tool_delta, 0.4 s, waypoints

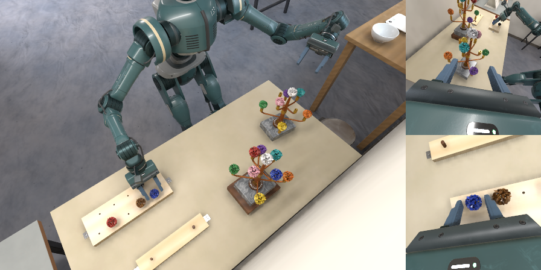R -214 889 297, 32 84 -44, -81 0 -58, 50. L 411 674 747, -56 49 -67, -77 -1 64, 70. Base. Camera 945, -2 85 53, 100 3 0

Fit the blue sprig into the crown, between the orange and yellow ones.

R499499505500500500500 L500500500 B500500500
